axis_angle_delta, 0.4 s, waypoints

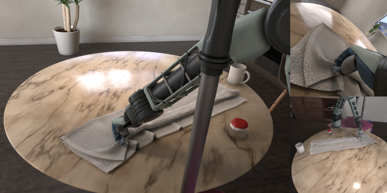R 246 522 768, 0 0 -100, 33 94 0, 13, tips 13 26 105, 17 52 105, 3 52 105, -10 52 102, -23 55 92. Camera -310 122 1337, 75 43 -50, 52 -85 5

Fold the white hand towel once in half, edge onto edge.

position: 5.8 -2.3 0.1; rotation: -0.34 -0.59 -0.74 0.6; gripper: 1.3; thumb: 0.0 0.0 0.0; index: 0.0 0.0 0.0; middle: 0.0 0.0 0.1
